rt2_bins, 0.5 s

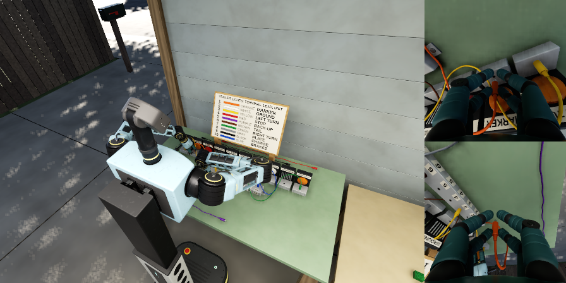R 350 23 148, 18 26 -95, -90 43 -5, 4, tips 19 -10 131, 19 10 131, -19 11 131, -19 -11 131. L 569 251 70, 31 -10 -95, 41 91 3, 4, tips 19 10 131, 19 -10 131, -19 -12 132, -19 11 131. Base. Camera -316 -518 1154, 63 42 -66, 49 -87 -9

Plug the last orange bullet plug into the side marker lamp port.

0 128 127 128 128 128 128 246 128 128 128 128 128 128 128 126 127 128 130 127 128 128 127 127 129 130 246 128 128 128 128 128 128 128 130 127 128 126 127 128 128 128
